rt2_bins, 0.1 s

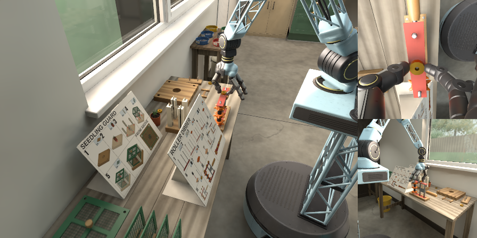R 537 59 189, 0 0 -100, -100 -10 0, 26, tips 0 -26 176, 30 110 168, 0 23 178, -30 110 169. Camera 125 1133 877, 44 -66 -61, -84 -54 -3

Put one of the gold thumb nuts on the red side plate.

0 128 128 128 128 128 102 214 128 127 128 128 128 128 128 130 128 128 128 128
